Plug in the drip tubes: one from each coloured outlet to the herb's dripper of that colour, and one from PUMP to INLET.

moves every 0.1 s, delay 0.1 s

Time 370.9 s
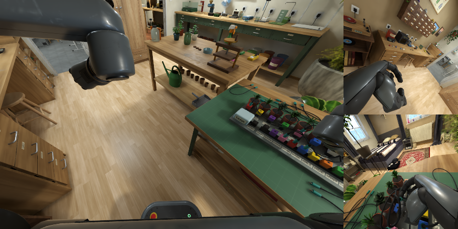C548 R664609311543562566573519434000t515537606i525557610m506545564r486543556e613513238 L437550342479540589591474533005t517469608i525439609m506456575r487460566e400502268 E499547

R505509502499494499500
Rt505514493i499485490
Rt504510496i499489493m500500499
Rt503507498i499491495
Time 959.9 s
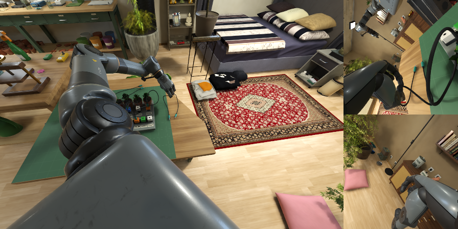C555 R621585235500600500557500418028t517516608i527577609m506544575r487540567e603515171 L499642383533594501443519580000t517461608i524449609m506455563r486457556e434560340 E543554

L497531508505497505500
L497525506504498504500
L498520504503498503500t501491496i499508495e507507503
L499515503503499503500t501494497i500505497
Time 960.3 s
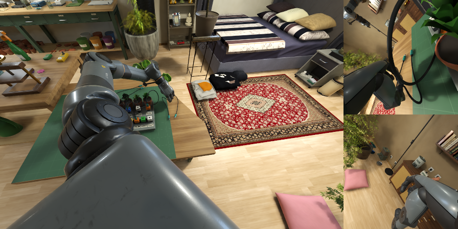C555 R621585235500600500557500418028t517516608i527577609m506544575r487540567e603515171 L498655386526596507439511578000t517461608i524449609m506455563r486457556e438565341 E543554

L500509502
hold
L499501500
hold
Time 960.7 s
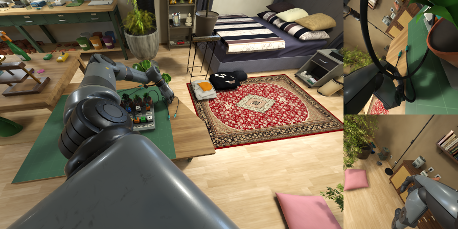C555 R621585235500600500557500418028t517516608i527577609m506544575r487540567e603515171 L498659387524597510438508578000t517461608i524449609m506455563r486457556e439566341 E543554

hold
hold
hold
hold
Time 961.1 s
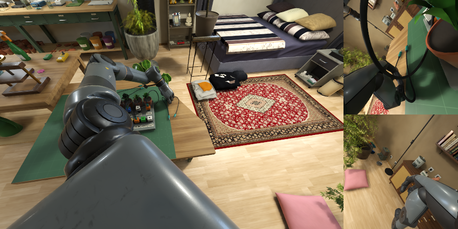C555 R621585235500600500557500418028t517516608i527577609m506544575r487540567e603515171 L497659387524597510438507578000t517461608i524449609m506455563r486457556e438566341 E543554

hold
hold
hold
hold
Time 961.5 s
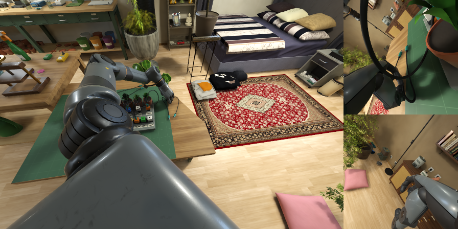C555 R621585235500600500557500418028t517516608i527577609m506544575r487540567e603515171 L497659387524597510438507578000t517461608i524449609m506455563r486457556e438566341 E543554

hold
hold
hold
hold
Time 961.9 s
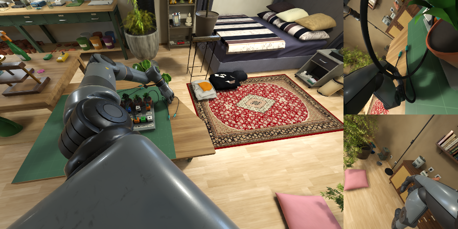C555 R621585235500600500557500418028t517516608i527577609m506544575r487540567e603515171 L497658387524597510438507578000t517461608i524449609m506455563r486457556e438566341 E543554

hold
L500500501t501497498i500502498m500500501r500500501
Lt500507500i501491500m500501505r500501505
L499501503t500517501i502480500m500502508r500500507
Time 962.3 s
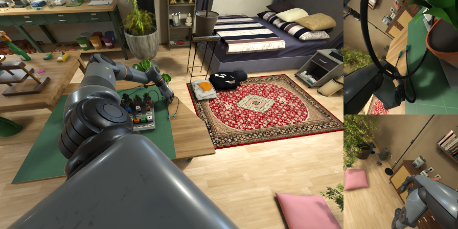C555 R621585235500600500557500418028t517516608i527577609m506544575r487540567e603515171 L497659387524597510438507578000t517461607i524448609m506455564r486458557e439566341 E543554

L498501504t501519500i502479500m500500506r500502508
L498500505t500514500m500499506r500502506
L498500505m500500505
L498500505
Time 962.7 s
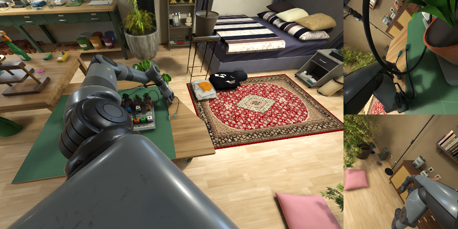C555 R621585235500600500557500418028t517516608i527577609m506544575r487540567e603515171 L497659389524597510438508578022t517480608i526427609m506456572r487460566e440567342 E543554

L498499504
L498497505
L498496504
L498491503
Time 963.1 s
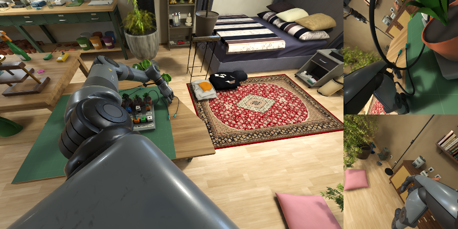C555 R621585235500600500557500418028t517516608i527577609m506544575r487540567e603515171 L496658391524597510438508578023t517481608i526426609m506457575r487460567e441567342 E543554

L498484503
L500476501
L501470499
L501463498500499500500
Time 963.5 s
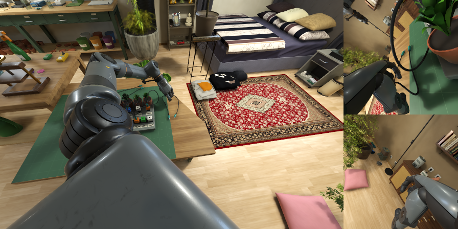C555 R621585235500600500557500418028t517516608i527577609m506544575r487540567e603515171 L496650392524597510438507578023t517481608i526426609m506457575r487460567e438561341 E543554

L501461497
L501474498
L500491499
hold
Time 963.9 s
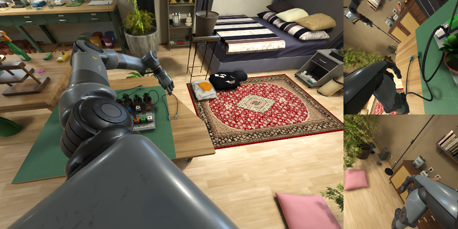C555 R621585235500600500557500418028t517516608i527577609m506544575r487540567e603515172 L496637391524597510438507578023t517481608i526426609m506457575r487460567e434554341 E543554

hold
L500500500
hold
hold
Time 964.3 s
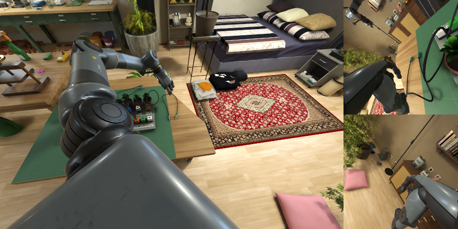C555 R621585235500600500557500418028t517516608i527577609m506544575r487540567e603515171 L496637391524597510438507578023t517481608i526426609m506457575r487460567e434555340 E543554

L500499500
hold
hold
hold
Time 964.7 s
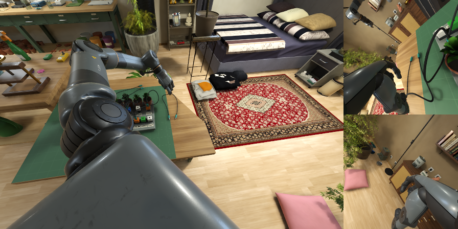C555 R621585235500600500557500418028t517516608i527577609m506544575r487540567e603515171 L496637391524597510438507578023t517481608i526426609m506457575r487460567e434554340 E543554

hold
hold
hold
hold
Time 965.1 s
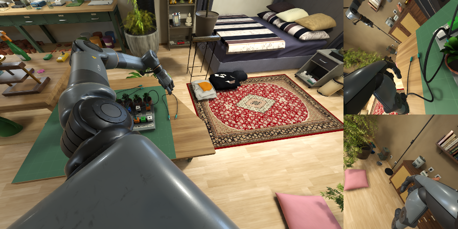C555 R621585235500600500557500418028t517516608i527577609m506544575r487540567e603515171 L496637391524597510438507578023t517481608i526426609m506457575r487460567e434554340 E543554

hold
L500485500t500495500i499505501
L501470500
L500459500i499505500
